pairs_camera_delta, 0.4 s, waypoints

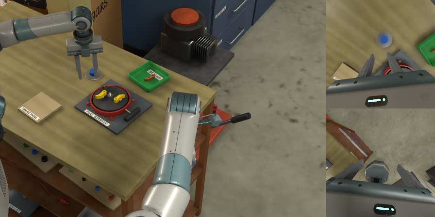R 45 180 1398, -2 70 71, 13 71 -70, 128. L -289 -131 1992, -1 70 71, 98 -12 14, 48. Base. Camera 1382, 1 -70 -71

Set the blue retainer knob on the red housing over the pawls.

R: position x=+0 y=+0 z=+0 | L: position x=+12 y=-41 z=+40 | base forward=+0 left=+0 turn_left=+0.0
